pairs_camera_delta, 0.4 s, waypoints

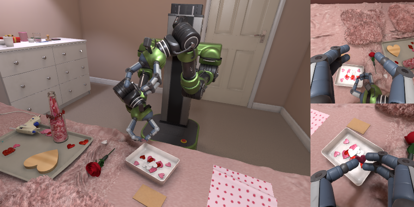R -48 147 668, 6 93 -37, -99 1 -14, 9, tips 0 -15 129, 12 14 130, -12 6 131. L -58 -52 531, -44 83 -34, -85 -27 45, 54, tips 0 36 145, 12 -35 147, -12 -35 147. Camera 1099, 5 -90 -42

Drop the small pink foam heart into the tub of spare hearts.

R: position x=+38 y=+53 z=-13 rotation rx=+1.0 ry=+0.1 rz=+0.1 grip=-9 thumb thumb_x=+0 thumb_y=+3 thumb_z=-1 index index_x=+0 index_y=-1 index_z=+0 middle middle_x=+0 middle_y=-3 middle_z=-1 | L: position x=+8 y=+0 z=-5 rotation rx=+0.3 ry=+0.2 rz=-0.4 grip=+1 thumb thumb_x=+0 thumb_y=+0 thumb_z=+0 index index_x=+0 index_y=+0 index_z=+0 middle middle_x=+0 middle_y=+0 middle_z=+0
